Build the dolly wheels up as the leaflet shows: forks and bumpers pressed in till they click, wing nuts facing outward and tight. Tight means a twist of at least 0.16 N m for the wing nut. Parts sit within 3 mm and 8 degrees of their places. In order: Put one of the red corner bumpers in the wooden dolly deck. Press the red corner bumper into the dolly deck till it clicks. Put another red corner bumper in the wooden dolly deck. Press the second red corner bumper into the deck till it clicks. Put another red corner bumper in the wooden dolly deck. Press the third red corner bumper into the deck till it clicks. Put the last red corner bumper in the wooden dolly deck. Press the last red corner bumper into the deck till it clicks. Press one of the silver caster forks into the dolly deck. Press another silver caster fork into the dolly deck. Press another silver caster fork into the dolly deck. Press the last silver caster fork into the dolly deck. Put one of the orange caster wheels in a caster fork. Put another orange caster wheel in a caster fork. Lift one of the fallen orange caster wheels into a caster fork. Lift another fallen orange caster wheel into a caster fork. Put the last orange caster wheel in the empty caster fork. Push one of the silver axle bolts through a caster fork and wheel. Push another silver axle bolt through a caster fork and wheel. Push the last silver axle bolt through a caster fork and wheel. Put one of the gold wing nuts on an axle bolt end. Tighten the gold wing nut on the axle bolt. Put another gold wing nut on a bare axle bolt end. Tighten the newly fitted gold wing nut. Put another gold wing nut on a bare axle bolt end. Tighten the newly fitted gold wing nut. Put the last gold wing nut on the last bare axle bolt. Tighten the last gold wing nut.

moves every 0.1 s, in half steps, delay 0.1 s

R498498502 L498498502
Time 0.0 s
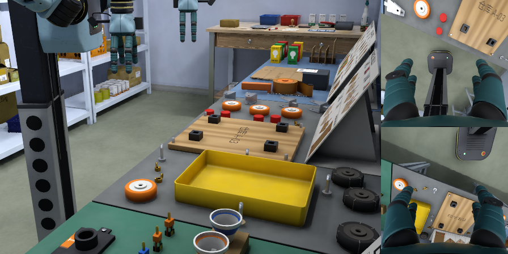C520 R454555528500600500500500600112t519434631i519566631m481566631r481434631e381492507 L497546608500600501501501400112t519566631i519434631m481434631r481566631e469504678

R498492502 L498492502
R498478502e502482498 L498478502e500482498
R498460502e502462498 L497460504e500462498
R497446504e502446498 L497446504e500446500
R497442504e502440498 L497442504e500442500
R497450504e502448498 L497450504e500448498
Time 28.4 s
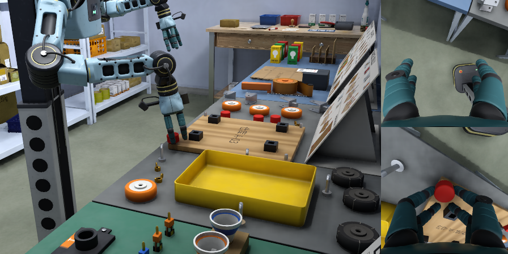C520 R489610536518598504487498599029t518477631i519522631m481515630r481485630e405553514 L480572720530595492489495401112t519566631i519434631m481434631r481566631e392535747

Rt500497500i500503500m500504500r500496500
R498502500t500495500i500505500m500506500r500494500
Rt500493500i500507500m500511501r500489501
Rt500497500i500504500m500510501
Rm500508501r500492501
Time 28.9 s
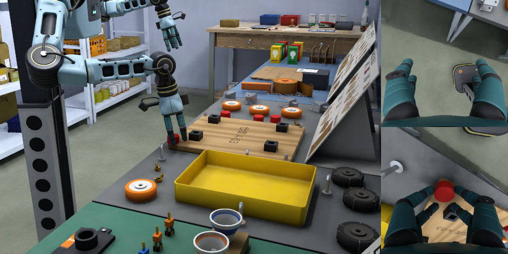C520 R488611536518598504487498599038t518472631i519527632m481520630r481480630e405554514 L480572720530595492489495401112t519566631i519434631m481434631r481566631e392535747

R498496500
R500478500
R502460500
R502460502m500501500
hold
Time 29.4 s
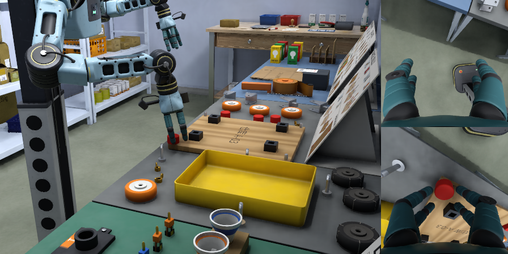C520 R489609536518598504487498599041t518471631i519529632m481527631r481472631e405553514 L480572720530595492489495401112t519566631i519434631m481434631r481566631e392535747

hold
hold
hold
hold
Rt501512499i500487499m500489500r500511500
Rt501512499
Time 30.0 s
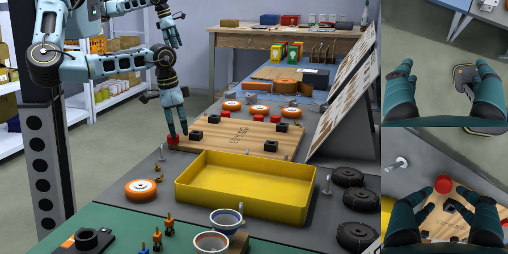C520 R489605537518598504487498599038t518473631i519527632m481527631r481473631e406552513 L480572720530595492489495401112t519566631i519434631m481434631r481566631e392535747

Rt500512500i500487499m500488500r500511500
Rt500503500i500494499m500495499r500505499
Rt500512495i500480492m500481492r500519492
Rt500503499i500495499m500495499r500505499
Rt500513494i500481491m500480491r500519491
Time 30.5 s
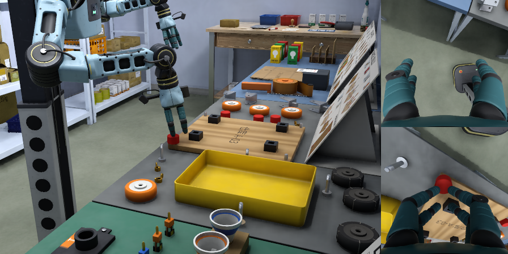C520 R489605537518598504487498599001t519489628i519507627m481508627r481492627e406552513 L480572720530595492489495401112t519566631i519434631m481434631r481566631e392535747

Rt500497503i500507504m500506504r500494504
Rt500505499i500492497m500492497r500508497
Rt500493503i500509504m500508504r500492504
R500504498t500496502i500507503r500494503
R500510498r500493503
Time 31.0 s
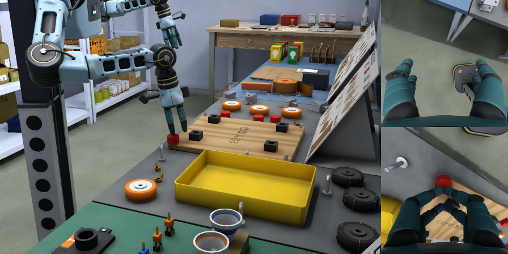C520 R489605537518598504487498599005t519487630i519509629m481510630r481490630e406552513 L480572720530595492489495401112t519566631i519434631m481434631r481566631e392535747

R500516498
R500522498i500503501
R500526498i500503501
Rt500498501i500504501
hold
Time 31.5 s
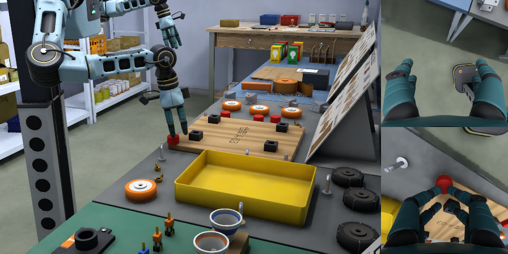C520 R489606536518598503487499599008t519488630i519512630m481514631r481486631e406552513 L480572720530595492489495401112t519566631i519434631m481434631r481566631e392535747

Rt500497502i500504502
R500524500502500500500t500496502i500504502
Rt500496503i500505502
Rt500495503i500505503
hold
R500506500i500506503
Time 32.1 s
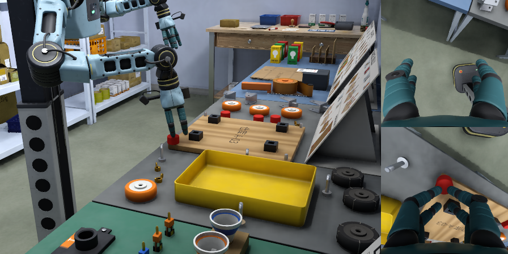C520 R489606536517599503487499599008t519488630i519512630m481514631r481486631e407553513 L480572720530595492489495401112t519566631i519434631m481434631r481566631e392535747

R500476500t500494503e494498497
R500454498i500507503e497492493
R500440498i500503501
R496440499t500502499i500498499
R496452501
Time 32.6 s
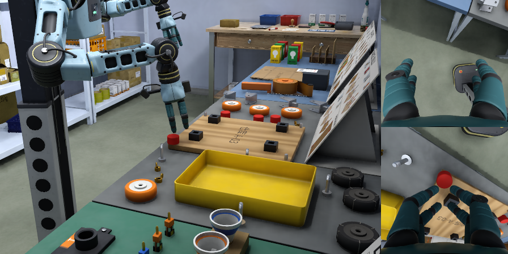C520 R490599536517598504487498599019t519483633i519517633m481514631r481486631e407551512 L481572720530595492489495401112t519566631i519434631m481434631r481566631e392535747

R496466501t500503498i500497498
Rt500502499i500498499
hold
hold
hold
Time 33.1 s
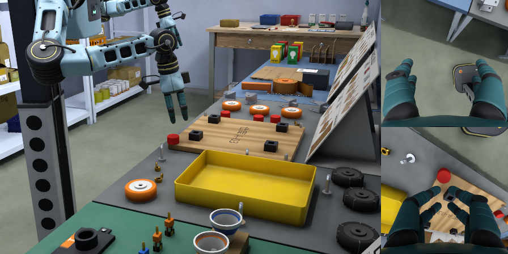C520 R489595536517598504487498599012t519486631i519515631m481514631r481486631e407550512 L481572720530595492489495401112t519566631i519434631m481434631r481566631e392535747

hold
B502500499
B510498497
L500500500 B521496494
B532494491
B542493487
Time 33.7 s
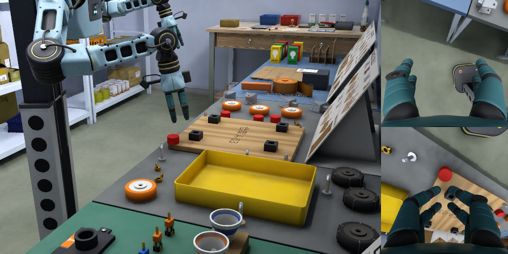C520 R491594535518598504488498599012t519486631i519514631m481514631r481486631e410550511 L484571719531595492489495401112t519566631i519434631m481434631r481566631e397535746

B550491485
B556489483
B559489483
B560489482
B559489482
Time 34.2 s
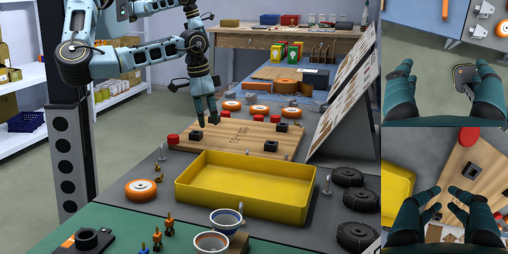C520 R513595525518598503493498600012t519486631i519514631m481514631r481486631e429550505 L515572708530595490483495402112t519566631i519434631m481434631r481566631e429535740

B556489483
R496498499 B551490485
B543492487
B534494490
B523496493
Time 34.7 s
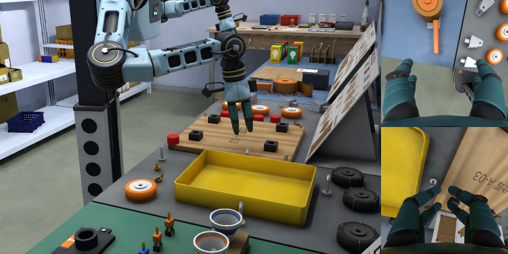C520 R535595512518598502499498600012t519486631i519514631m481514631r481486631e449550497 L548572695529595489478495403112t519566631i519434631m481434631r481566631e462535732

B512498496
hold
hold
hold
hold
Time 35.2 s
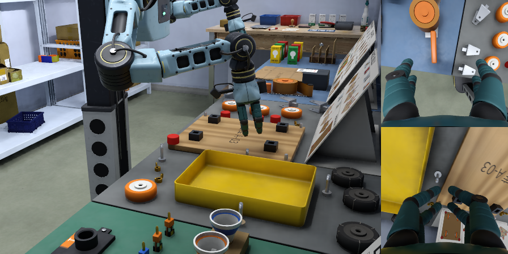C520 R538595509518598502500498600012t519486631i519514631m481514631r481486631e454550495 L554571692529595488476495403112t519566631i519434631m481434631r481566631e470535730

hold
hold
hold
hold
hold
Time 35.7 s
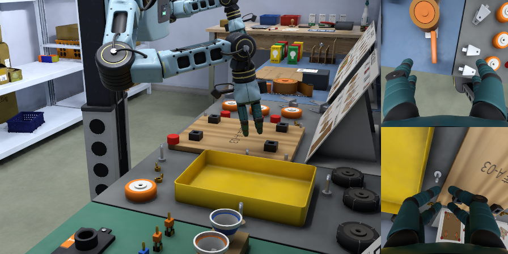C520 R539595509518598502500498600012t519486631i519514631m481514631r481486631e454550495 L554572692529595488476495403112t519566631i519434631m481434631r481566631e470535730

hold
hold
R496502538500490500500t500491500i500508500m500509500r500491500
R494504580500482500500t500482500i500518500m500518500r500482500
R491506628500470498500i500517500
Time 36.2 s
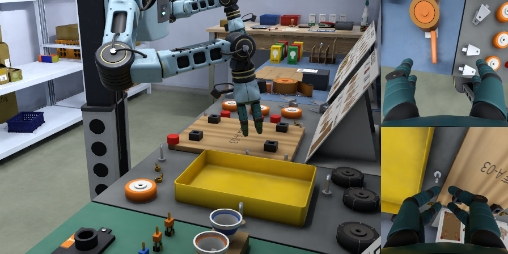C520 R539595510518598502500498600014t519485631i519515631m481515631r481485631e454550495 L554572692529595488476495403112t519566631i519434631m481434631r481566631e470535730

R488506660500464498500m500512500
R487506678502458498500e544548543
R486508684502456498500e552554556
R486508686502456498500e559556567
R486506686503456496500e562554574
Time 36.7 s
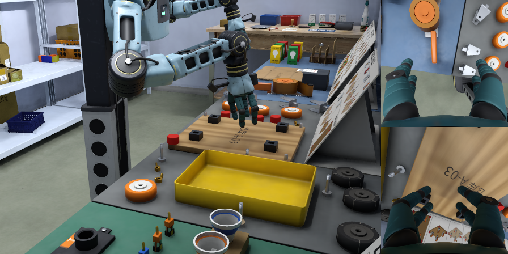C520 R537597538517598506477499597048t519468631i519532631m481531631r481469631e461557501 L554572692529595488476495403112t519566631i519434631m481434631r481566631e470535730

R486506686503456496500e566550583
R486506686503456496500e568546589
R486508686503456496500e568538597
R488508686503456494500e565532603
R486508684503456494500e563524609
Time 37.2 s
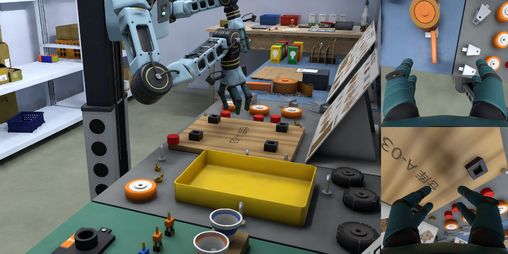C520 R535598574517598511450499586048t519468631i519532631m481531631r481468631e474567517 L554572692529595488476495403112t519566631i519434631m481434631r481566631e470535730

R487506680503458494500e560516610
R487504654503464494500e548510596
R490502620503472494500
R493502574503482496500
hold
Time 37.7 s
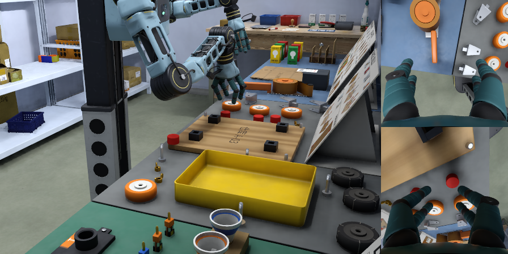C520 R533600607516597516429501570048t519468631i519532631m481531631r481468631e485570537 L554572692529595488476495403112t519566631i519434631m481434631r481566631e470535730

hold
hold
hold
hold
hold
hold
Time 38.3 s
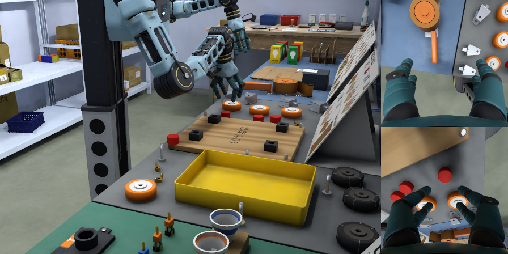C520 R533600612516597517426500567048t519468631i519532631m481531631r481468631e486570540 L554572692529595488476495403112t519566631i519434631m481434631r481566631e470535730

hold
R497500495
hold
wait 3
R496530499502498500500
R494560499
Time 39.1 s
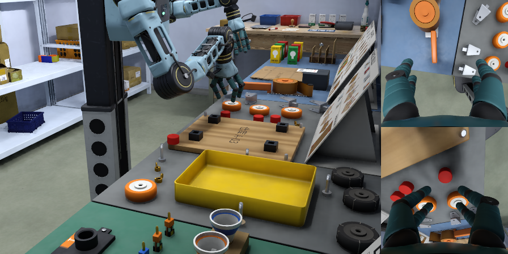C520 R533600612516597517426500568048t519468631i519532631m481531631r481468631e486570540 L554572692529595488476495403112t519566631i519434631m481434631r481566631e470535730

R494578499
R496574499
R498556500
R500536500
R498520500
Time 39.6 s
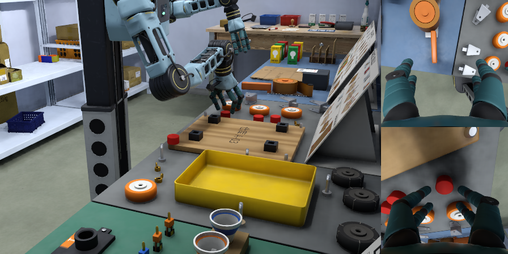C520 R532612612516597518426500567048t519468631i519532631m481531631r481468631e483571538 L554572692529595488476495403112t519566631i519434631m481434631r481566631e470535730

hold
hold
R498500500
hold
hold
hold
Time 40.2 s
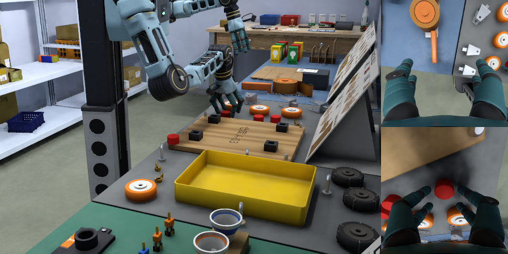C520 R532615612516597518426500567048t519468631i519532631m481531631r481468631e483571538 L554572692529595488476495403112t519566631i519434631m481434631r481566631e470535730

hold
Rt500511500i500488500m500489500r500511500
Rt500504499i500494499m500494499r500506499
Rt500504500i500496500m500496500r500504500
Rt500505500i500495500m500495500r500505500
Rt500504500
Rt500505500
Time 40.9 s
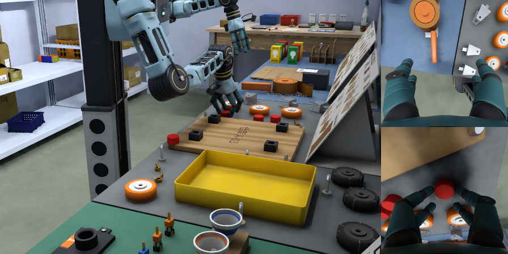C520 R532615612516597518426500567035t519474631i519526631m481525631r481475631e483571538 L554572692529595488476495403112t519566631i519434631m481434631r481566631e470535730

Rt500503499i500494498m500495498r500504499
Rt500509497i500485495m500487495r500512496
Rt500514495i500477491m500480492r500520492
Rt500515495
R498494498t500516495i500476491m500487495r500513495
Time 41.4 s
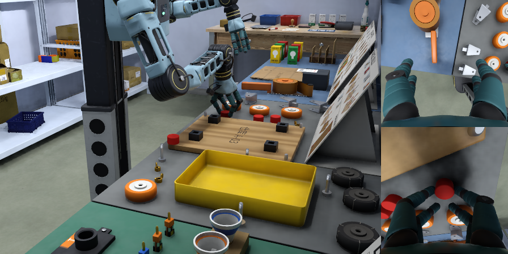C520 R532615612516597518426500567030t519477630i519523631m481512628r481487628e483571538 L554572692529595488476495403112t519566631i519434631m481434631r481566631e470535730

R498486498m500494498r500506498
R498472498t500514496i500477492m500495499r500505499
R498456498t500513496i500479493m500497499r500503499
R498454498t500511497i500482494m500499500r500501500
R498464500t500510498i500484496m500501501r500499501
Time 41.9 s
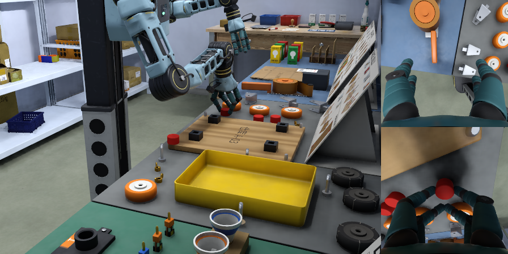C520 R532612612516597518426500567028t519478630i519522631m481506626r481493626e483571538 L554572692529595488476495403112t519566631i519434631m481434631r481566631e470535730

Rt500508498i500486496m500503501r500497501
Rt500507498i500488497m500504501r500496501
Rt500506499i500490498m500506502r500494502
Rt500505499i500492498m500506502r500494502
Rt500506499i500490497m500504501r500496501
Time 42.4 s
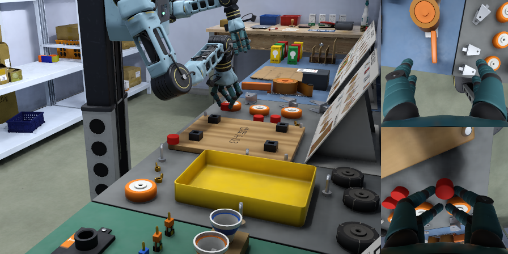C520 R532607612516597518426500567030t519478631i519523631m481510628r481489628e484570539 L554572692529595488476495403112t519566631i519434631m481434631r481566631e470535730

R491494495500490500500t500507498i500488497m500501500r500500499
R477486489498470500500t500508498i500487496m500498499r500502499
R460476482496448501500t500509498i500485496m500496499r500504499
R447466476495428503500t500510497i500483495m500494498r500505499e512486461
R437460472495416503500e512482457
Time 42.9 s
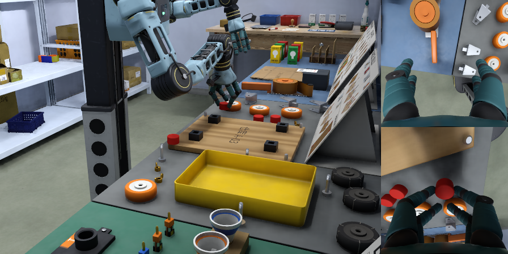C520 R530606611514597519418500558030t519477631i519523631m481512628r481488628e485570536 L554572692529595488476495403112t519566631i519434631m481434631r481566631e470535730

R433456472497408504500t500509497i500485495m500498499r500501499
R431456471500406502500t500507498i500488497m500503501r500497501
R432456470502404502500t500506499i500491498m500506503r500494502
R435460472504412503500t500505499i500492498m500506502r500494502
R447468476504428503500t500506499i500490497m500503501r500497501
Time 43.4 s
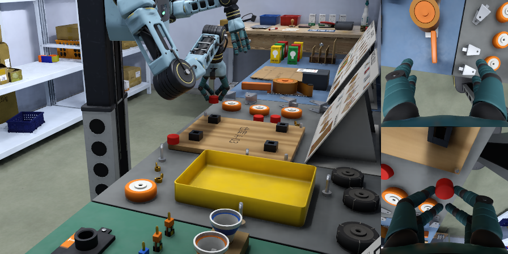C520 R518598606501598522400500503030t519477631i519523631m481510628r481489628e487566527 L554572692529595488476495403112t519566631i519434631m481434631r481566631e470535730

R462476482504448503500
Rt500507498i500489496m500499499r500501499
Rt500508498i500488496m500498499r500503499
R494498497
Rt500509497i500486496m500496499r500504499
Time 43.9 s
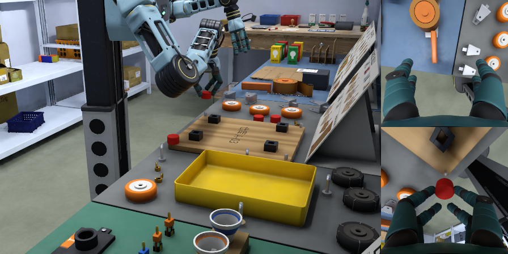C520 R511593603492597523405499469030t519477631i519523631m481512628r481487628e489563522 L554572692529595488476495403112t519566631i519434631m481434631r481566631e470535730

Rt500510497i500485496
Rt500509497i500486496
Rt500508498m500499500r500501500
Rt500507498i500488496m500502500r500498500
Rt500506499i500489497m500503501r500497501
Ri500490497m500504501r500496501
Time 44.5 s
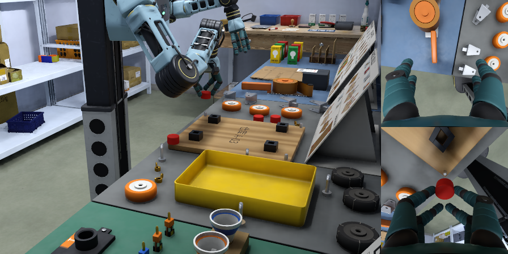C520 R510593603491597523405499469029t519478631i519523631m481510628r481490628e489563522 L554572692529595488476495403112t519566631i519434631m481434631r481566631e470535730

Ri500489497m500502501r500498501
Rt500508498i500488497r500500501
R496516497498500498500m500499500r500501500
R497546495497500495500
R495568495495500495500t500507498e478512497
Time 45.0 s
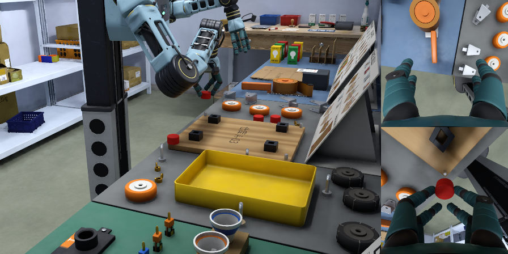C520 R510594603492597522405499469030t519477631i519523631m481512629r481488629e489563522 L554572692529595488476495403112t519566631i519434631m481434631r481566631e470535730

R495574495495500495500i500490497m500501500r500499500e476512498
R495564495t500506498m500502500r500498500
R497554495i500491498m500503501r500497501
R498540498m500501500r500499500
R498524498t500509498i500486496m500497499r500503499
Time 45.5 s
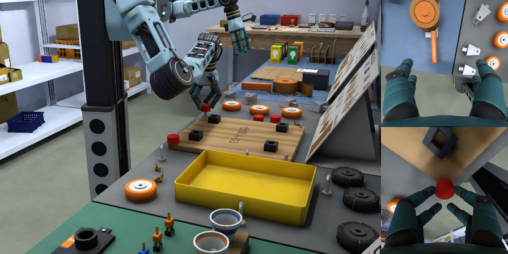C520 R510606603494598520405500469030t519477631i519523631m481513629r481486629e485564522 L554572692529595488476495403112t519566631i519434631m481434631r481566631e470535730

Rt500511497i500481494m500492497r500508497
Rt500512497m500492497r500508497
Rt500511497
Rt500510497i500484495m500499500r500501500
Rt500505499i500491498m500507503r500493503
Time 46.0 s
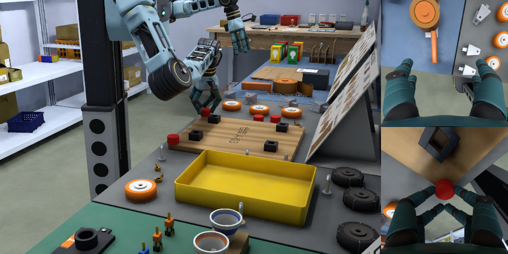C520 R510609602494598520405500469030t519477631i519523631m481507626r481492627e484565521 L554572692529595488476495403112t519566631i519434631m481434631r481566631e470535730

Rt500503500i500495499m500504502r500496502
Rt500501500i500499500m500499499r500501499
Rt500498500i500502500m500499499r500501499
Rt500496500i500504500m500501499r500499499
Rt500493499i500507499m500512501r500488501
Rm500515503r500485503
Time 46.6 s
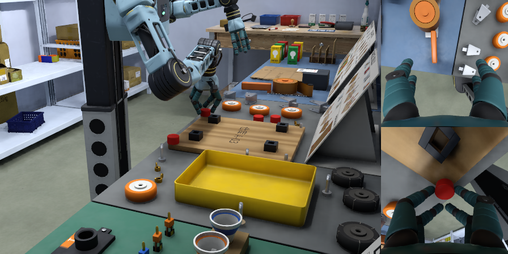C520 R510609602494598520405500469035t519475631i519526632m481509627r481490627e484565521 L554572692529595488476495403112t519566631i519434631m481434631r481566631e470535730

Rt500499500i500502500m500515503r500486503
Ri500499500m500511502r500490502
R496492499m500507501r500494501
R496476501m500504501r500496501
R496470501
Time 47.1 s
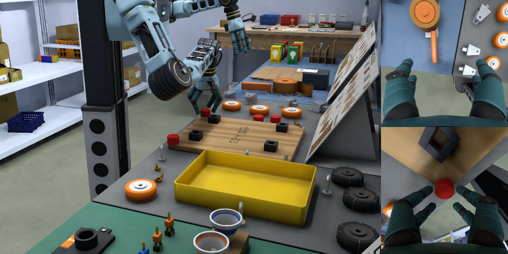C520 R510609602494598520405500469042t519472631i519529631m481527630r481473630e485565521 L554572692529595488476495403112t519566631i519434631m481434631r481566631e470535730

hold
R496488499
hold
hold
R498498498
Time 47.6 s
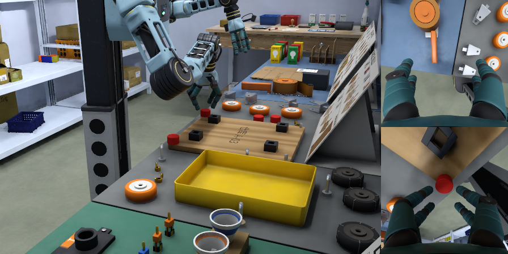C520 R510605603494598520405500469041t519472631i519529631m481528631r481472631e486564522 L554572692529595488476495403112t519566631i519434631m481434631r481566631e470535730

hold
Rt500512500i500488500m500488500r500512500
hold
Rt500513500i500488500m500488500r500512500
Rt500505498i500493498m500494498r500507498
Rt500514494i500479491m500479491r500521491
Rt500504498i500494498m500494498r500506498
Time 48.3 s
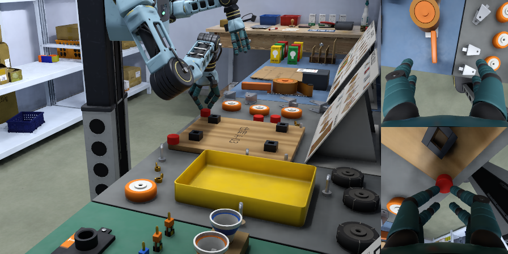C520 R510605603494598520405500469016t519485631i519517631m481516631r481484631e486564522 L554572692529595488476495403112t519566631i519434631m481434631r481566631e470535730

Rt500512496i500482493m500483493r500517493
Rt500494503i500507504m500507504r500493504
R498504498t500503499i500494498m500494498r500506498
R498510498498500500500t500494503i500508504m500507504r500492504
R498518498t500496502
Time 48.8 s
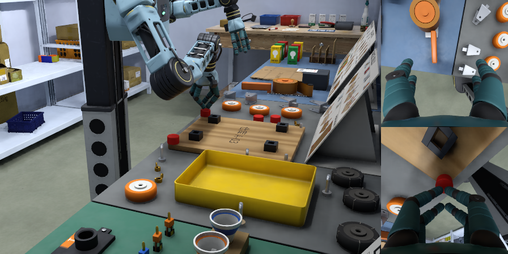C520 R510606603494598519405500469000t519491629i519506628m481507628r481493628e486564522 L554572692529595488476495403112t519566631i519434631m481434631r481566631e470535730

R498522500i500508503m500507503r500493503
R498522500t500494502
R498522500t500493503i500508503
Rt500492503i500509504
Rt500491504i500511504
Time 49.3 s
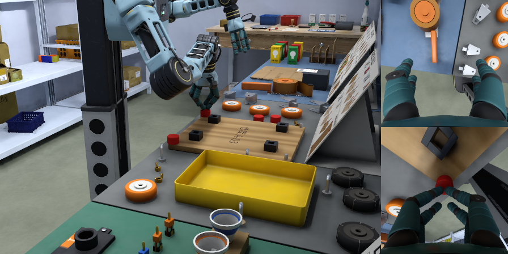C520 R510606603495598518405501469001t519491629i519508628m481514631r481486631e486564522 L554572692529595488476495403112t519566631i519434631m481434631r481566631e470534730

Rt500490504i500512505
Rt500489505i500513505
Rt500488505i500514506
R498502498t500473504i500529504m500512500r500488500
R498472498t500462503i500540503m500518500r500482500
R517458496502508502500t500459501i500544501r500483500
R549458495502524502500t500486499i500518499
R588472491500542500500t500507499i500496499e523496520
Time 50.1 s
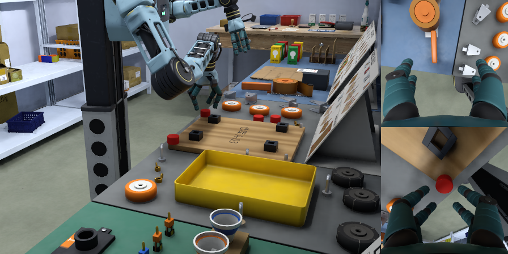C520 R511603603495598518404500471073t519455632i519544632m481529631r481471632e488564523 L554572692529595488476495403112t519566631i519434631m481434631r481566631e470535730

R621486488498558500500t500514500i500487500e526496528
R644492485498568498500i500488500
R654494485501574496500t500505500
R658496485503576496500
R658496485505576495500
